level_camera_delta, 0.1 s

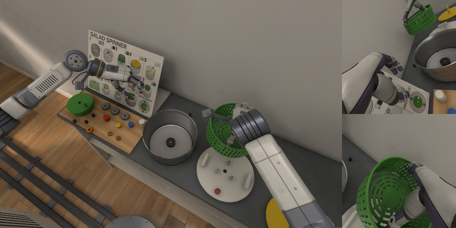R 201 566 309, 0 100 0, 41 0 91, 96, tips 14 -25 114, 21 131 106, 4 129 110, -12 129 106, -31 125 83. L -165 556 483, 34 94 0, -94 34 -2, 50, tips 15 -14 125, 24 -80 125, 6 -79 125, -10 -40 66, -21 -39 59. Base. Camera 753, -2 83 55, 100 2 0

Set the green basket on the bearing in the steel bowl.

R445487509500500500500t512468466i501502499m499522481r494518483l500501500 L500500500500500500499t500500500i500499500m500499500r500500500l500500500 B500500500
